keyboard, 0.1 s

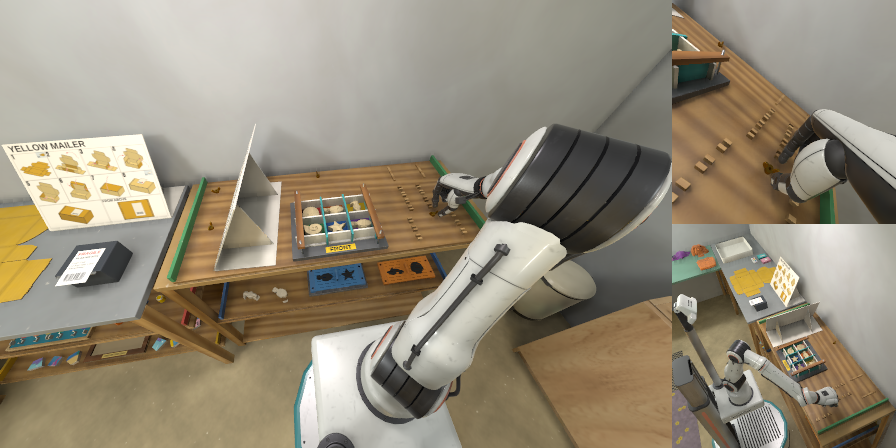R 385 603 586, -2 99 10, -23 -10 97, 8, tips 21 46 177, 22 87 178, 9 62 106, -14 57 94, -31 56 84. Base. Camera 652, 0 77 64, 100 0 0

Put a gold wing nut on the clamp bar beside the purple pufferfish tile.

> f3
